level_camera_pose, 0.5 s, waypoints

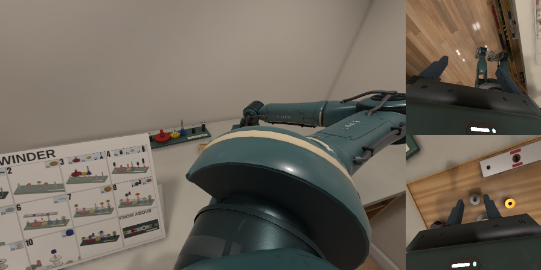R 173 434 557, -3 95 32, 100 0 10, 45. L -374 154 -242, 0 100 0, 41 0 91, 110. Base. Head -66 34. Camera 492, 0 56 83, 100 0 0
R543608389497595532600500510045 L407538190500600500541500591110 B500500500 E500500

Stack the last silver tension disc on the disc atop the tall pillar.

R543615389497595531600500510045
